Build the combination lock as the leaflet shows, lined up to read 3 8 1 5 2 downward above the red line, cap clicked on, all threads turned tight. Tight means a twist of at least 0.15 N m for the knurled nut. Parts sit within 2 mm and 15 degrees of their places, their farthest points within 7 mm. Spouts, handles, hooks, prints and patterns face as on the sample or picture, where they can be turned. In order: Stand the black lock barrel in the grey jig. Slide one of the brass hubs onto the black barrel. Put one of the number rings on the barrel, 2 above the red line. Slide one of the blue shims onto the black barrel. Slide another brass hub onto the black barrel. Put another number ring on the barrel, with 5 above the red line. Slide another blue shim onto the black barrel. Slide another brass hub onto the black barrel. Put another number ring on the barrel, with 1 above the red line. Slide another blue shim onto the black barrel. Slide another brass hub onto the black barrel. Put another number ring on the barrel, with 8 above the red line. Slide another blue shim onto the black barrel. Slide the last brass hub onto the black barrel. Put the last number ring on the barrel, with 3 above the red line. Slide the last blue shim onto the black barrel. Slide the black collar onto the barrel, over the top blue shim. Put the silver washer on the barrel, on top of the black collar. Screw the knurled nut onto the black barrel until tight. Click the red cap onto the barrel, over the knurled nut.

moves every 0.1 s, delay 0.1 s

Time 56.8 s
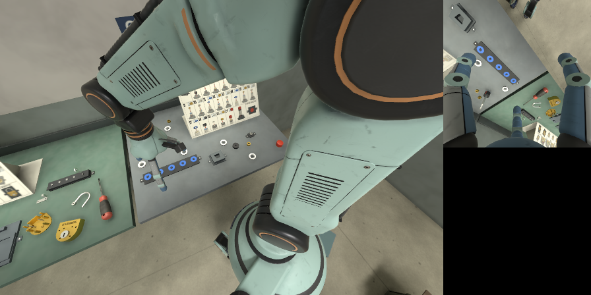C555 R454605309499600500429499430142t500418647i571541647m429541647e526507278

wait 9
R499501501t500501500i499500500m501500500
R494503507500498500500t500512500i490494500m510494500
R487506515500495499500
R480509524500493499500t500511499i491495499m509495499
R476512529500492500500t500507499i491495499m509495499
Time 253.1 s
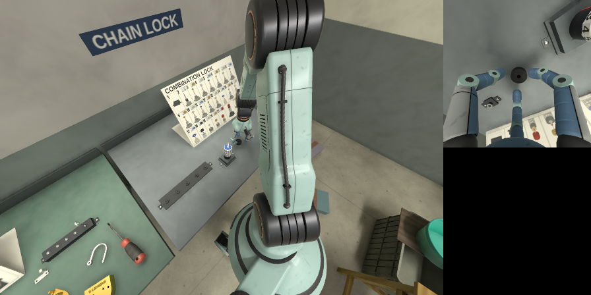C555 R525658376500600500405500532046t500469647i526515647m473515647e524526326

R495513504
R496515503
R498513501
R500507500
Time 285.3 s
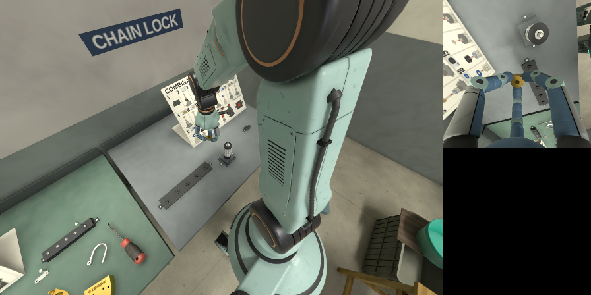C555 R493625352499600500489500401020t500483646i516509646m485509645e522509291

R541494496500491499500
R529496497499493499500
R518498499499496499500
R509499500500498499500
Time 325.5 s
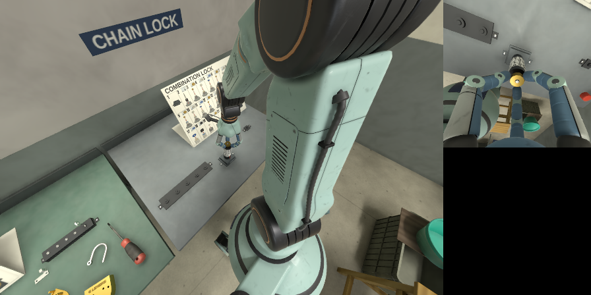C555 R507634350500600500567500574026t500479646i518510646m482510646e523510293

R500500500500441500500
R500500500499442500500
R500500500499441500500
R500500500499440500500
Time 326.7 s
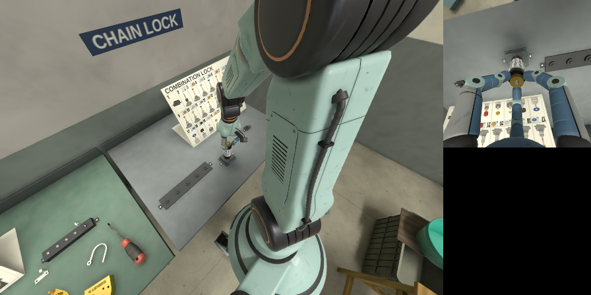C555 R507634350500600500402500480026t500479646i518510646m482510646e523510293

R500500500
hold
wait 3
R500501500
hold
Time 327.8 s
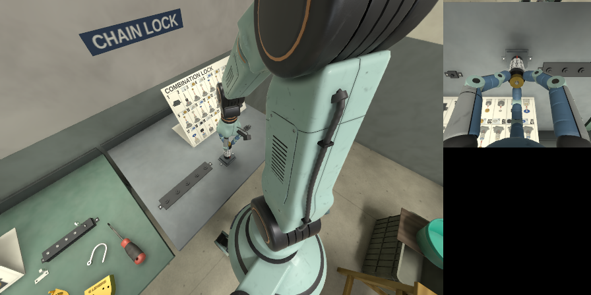C555 R507634350500600500402500479025t500479646i517510646m482510646e523510293

R500500500500535500500t500504500m504498500
R500500500500547500500t500501499i498499499m502498499
R500500500500551500500t500506497i493496496m508495496
R500500500501553500500t500510496i488494494m512492494
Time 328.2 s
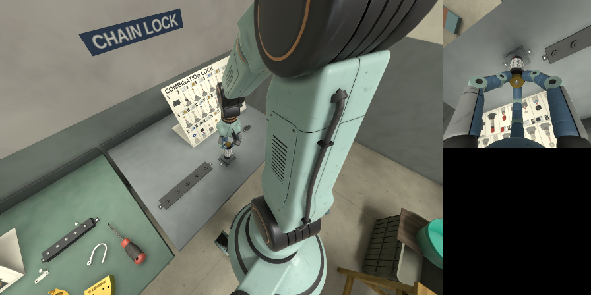C555 R507634350500600500405500532022t500481647i516509647m484510647e523510293

R500500500501554500500t500511496i487493493m513492493
R500499499500553500500
R500499500500554500500
R500500500500555500500
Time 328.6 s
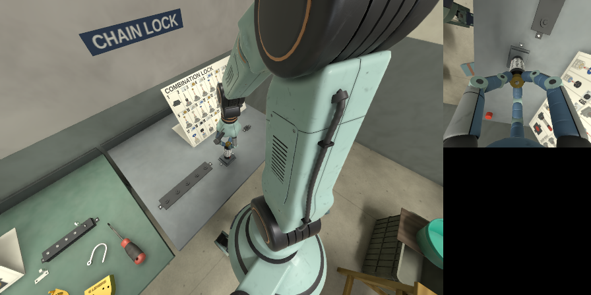C555 R507634350500600500458500591019t500482646i515508646m485510647e523510293

R500500500500554500500
R500499500500553500500
R500499500501553499500
R500500500501552499500
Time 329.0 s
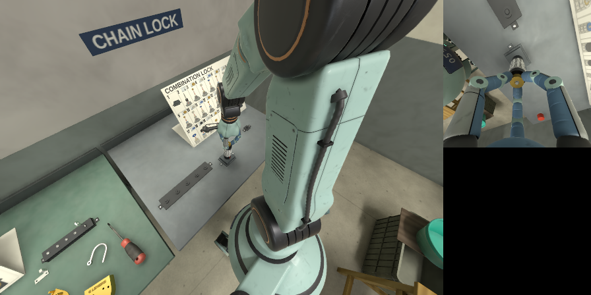C555 R507634350500600500538500593019t500482646i515508646m485510647e523510293

R500499500500544500500
R500499500500535500500
R500500500500530500500t500508497i489495495m510492495
R500499499500527500500t500506497i491496496m508493496
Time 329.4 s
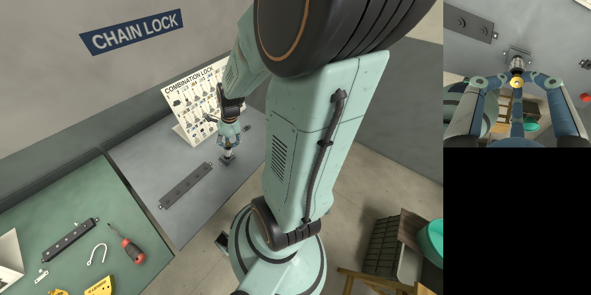C555 R507635350500600500587500549019t500482646i515508646m485510647e523510293

R500499499501526500500
R500500500501525500500
R500499500500526500500
R500499500500526500500
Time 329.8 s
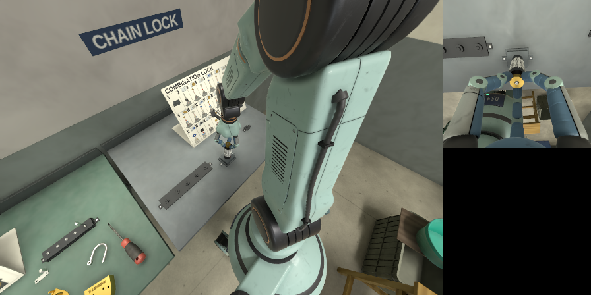C555 R507634350500600500599500516018t500483646i514508646m485509646e523510293

R500500500500525500500
R500500500500525500500
R500499500500526499500
R500499500500525499500
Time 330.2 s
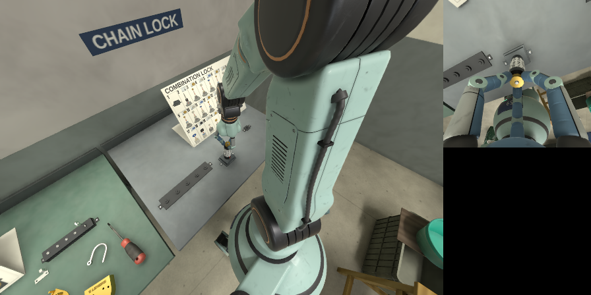C555 R507634350500600500596500472020t500482646i516508646m485510647e523510293

R500500500500518500500
R500500500500512500500
R500500500500497500500
R500500500500493500500
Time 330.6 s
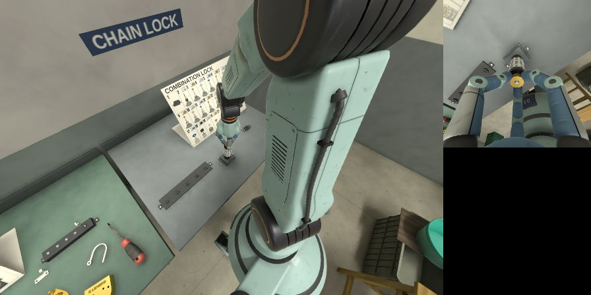C555 R507634350500600500591500458020t500482646i516508646m485510647e523510293

hold
hold
hold
R500500500500513500500t500508497i488496495m509493495
R500500500500524500500t500509496i487495494m510492494
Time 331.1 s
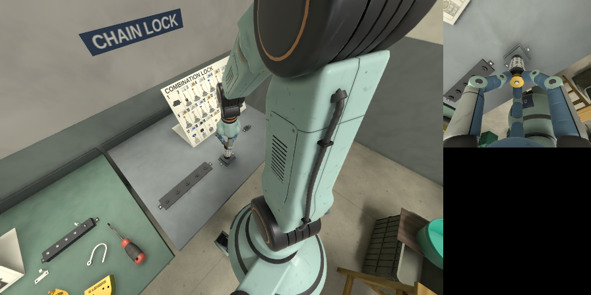C555 R507634350500600500591500459020t500482646i516508646m485510647e523510293

R500500500500518500500t500510496i486495493m511491493
Rt500511495i484494492m512489492
Rt500512495i482494491m513488492
Rt500513494i481494490m513487491
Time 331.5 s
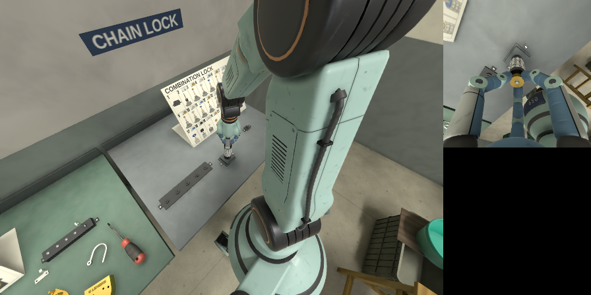C555 R507634350500600500580500441019t500482646i516507646m486510646e523510293

R500499499500502500500i480493490
R500499499500509500500t500514493i479493489m514487490
R500500500500514500500
R500500500500511500500
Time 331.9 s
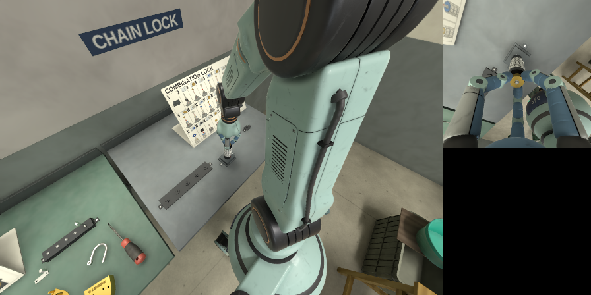C555 R507635350500600500573500432019t500482646i516507646m486510646e523510293

hold
Rm514486491
hold
R500499500500501500500i478494488m514485490
R500499500500507500500t501515493
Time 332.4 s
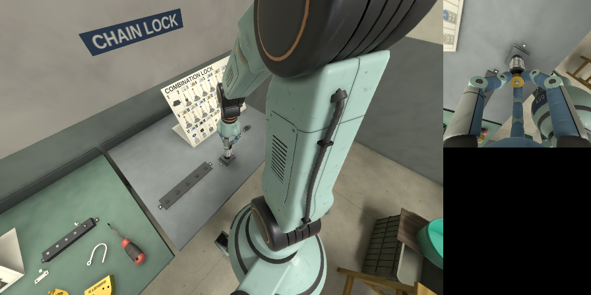C555 R507634350500600500571500429019t500482646i516507646m486510646e523510293

R500500500500512500500i477493488
R500500500500509500500t501515493
hold
hold
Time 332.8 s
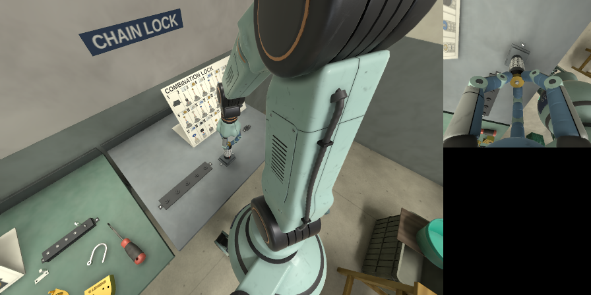C555 R507635350500600500562500422019t500482646i516507646m486510646e523510293

R500499499500505500500t501515493m515484489
R500499499500509499500i476493487
Rm515483489
R500500500500503500500t501516492
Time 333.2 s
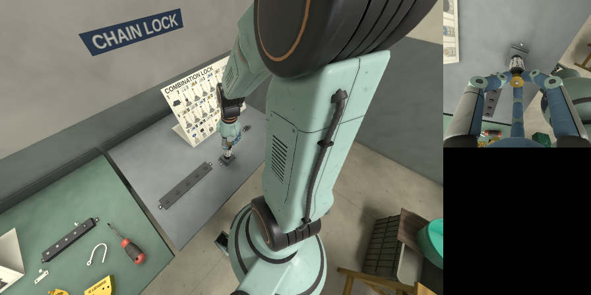C555 R507634350501600500557500418019t500482646i516507646m486510646e523510293

Rt501516492
hold
R500499500500500500500t501512494i482493491m513489492
Rt500504499i493498498m504495498
Rt500499500i501501500m499500500
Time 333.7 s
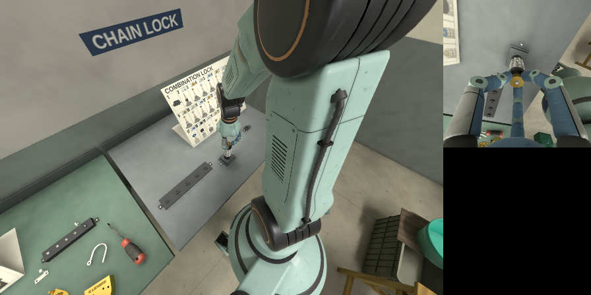C555 R507634350500600500556500417019t500482646i516507646m486510646e523510293

Rt500497500i502502500m497501500
Rt500496499i503503499m496502499
Rm497501500
Rm498501500
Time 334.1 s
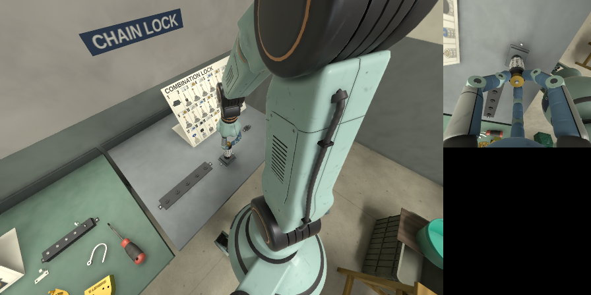C555 R507634350500600500556500417026t500478646i519509646m483512646e523510293

Rt500499500i501501500m498500500
Ri501501500m498500500
Ri501501501
Rt500499501
Ri500501500m499500500
hold
R500499500t500494500i505504500m494503500
R500491500t500493500i506504500m493503500
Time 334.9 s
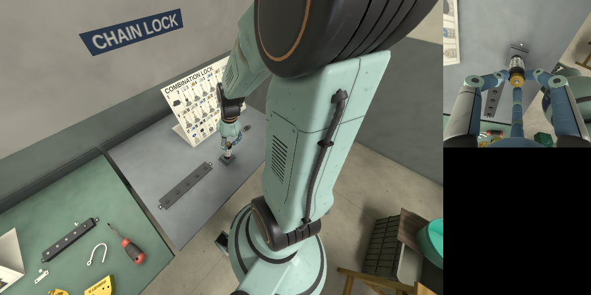C555 R507634350500600500556500417033t500475647i521512646m479512646e523510293

R501483501m494503500
R506479503500498500500
R514481507500496500500
R526492516500493500500
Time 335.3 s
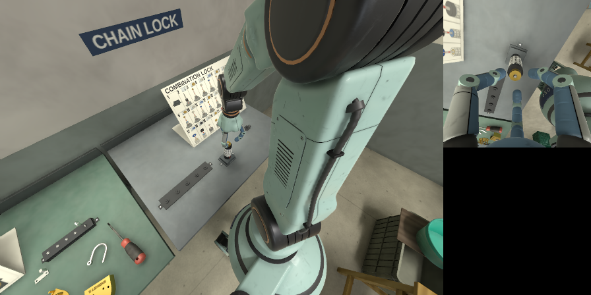C555 R510626352500600500558500419045t500469647i526515646m473515646e525508288

R538505523500489500500
R545514529500487500500
R546518530500487500500
R547521531500486499500
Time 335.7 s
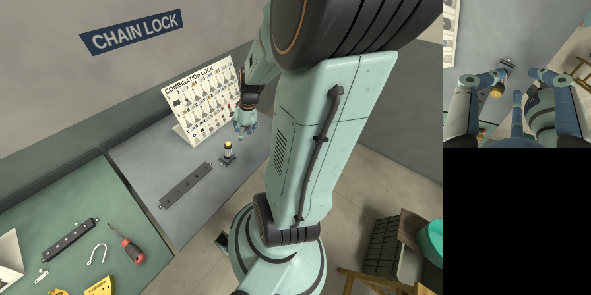C555 R526629362499600500570500429046t500469647i526515646m473515646e526510295

R546522531500486499500
R546523532500486499500
R546522532501486500500
R546523532501486500500
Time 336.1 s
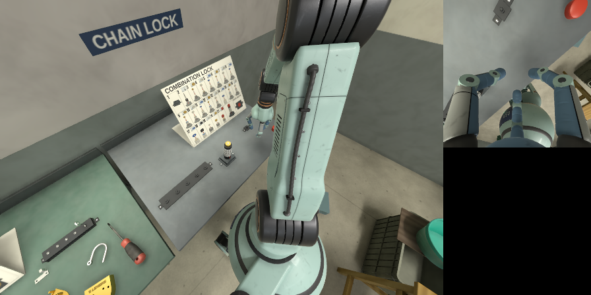C555 R546639375500600499583500445046t500469647i526515646m473515646e532516312

R546523533501486499500
R545523533500486499500
R544522531500486499500
R538520527501488500500
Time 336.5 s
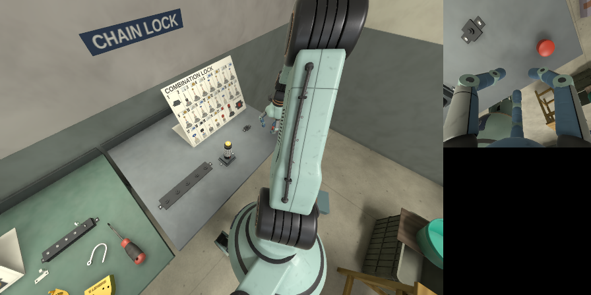C555 R568649391500600499594500466046t500469647i526515646m473515646e545530331

R531517522501490500500
R522511516501493499500
R514507510501495499500
R506504505
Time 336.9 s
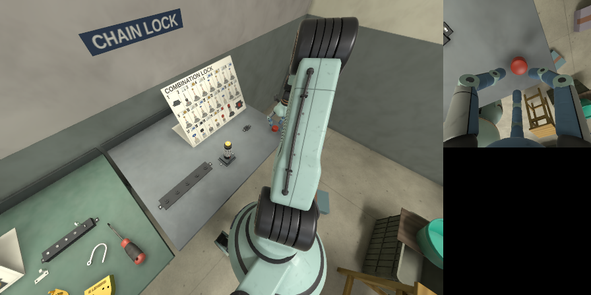C555 R579654398500600500597500477046t500469647i526515646m473515646e552537338

hold
hold
hold
hold
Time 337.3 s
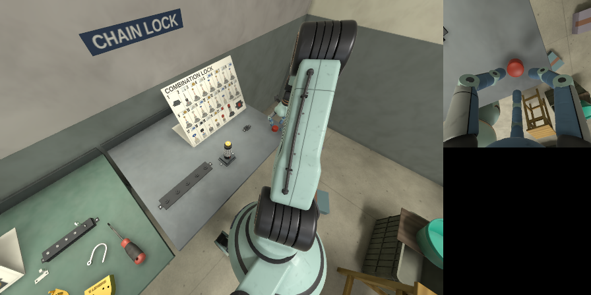C555 R579655399500600500598500478046t500469647i526515646m473515646e552538338

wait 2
R500501501500494500500
R499503502500487500500
R498505503500480500500
R497507504500477500500
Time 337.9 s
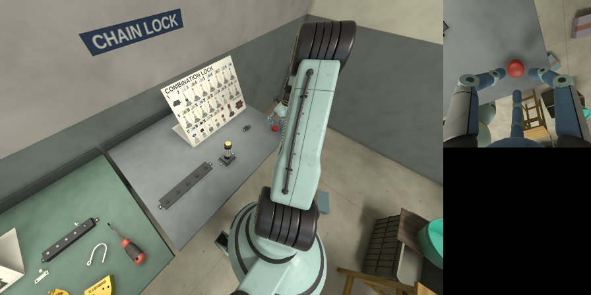C555 R579656399500600500600500491046t500469647i526515646m473515646e552539339

R497511503500479501500
R498514502500485501500
R500512501500492500500
R500508500
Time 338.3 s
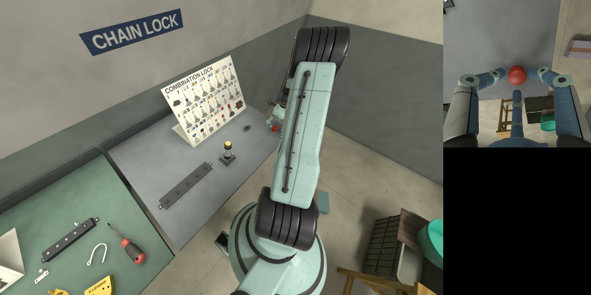C555 R578660400500600500598500517046t500469647i526515646m473515646e553541341

R500504500
R500502500
hold
hold
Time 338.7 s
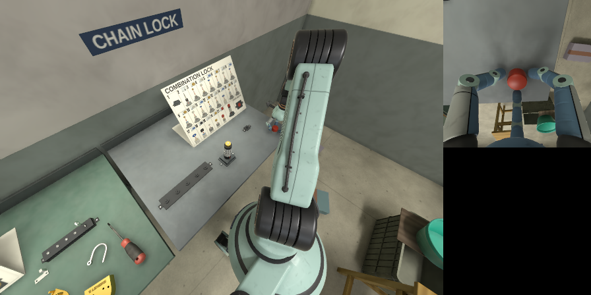C555 R578662401500600500598500520046t500469647i526515646m473515646e553542342

Rt500505500i496498500m504498500
hold
Rt500505500i496498500m504498500
Rt500505500i496498500m504498500
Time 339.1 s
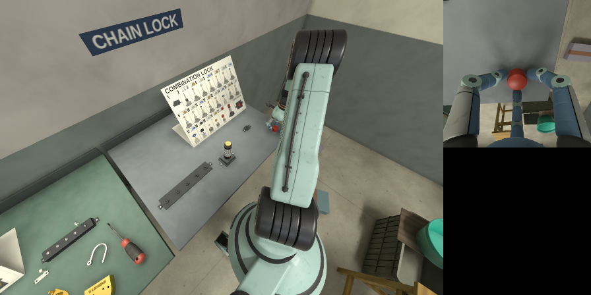C555 R578662401500600500598500519038t500473647i524514646m476514646e553542342

Rt500505500i496498500m504498500
Rt500505500i496497500m504498500
Rt500501500i499499500m500499500
Rt500509496i489493495m510494495
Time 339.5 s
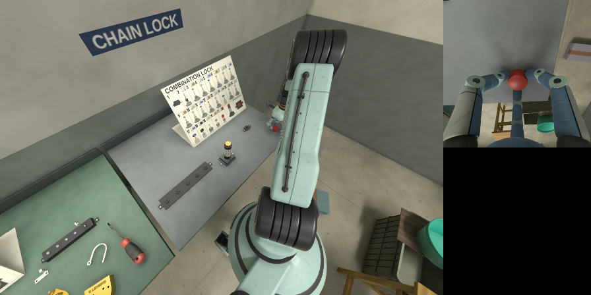C555 R578662401500600500598500519033t500477647i521513647m479513647e553542342

Rt500517492i479488488m520488489
Rt500522488i473484483m526485484
Rt500521489
Rt500518491i478486487m522487487
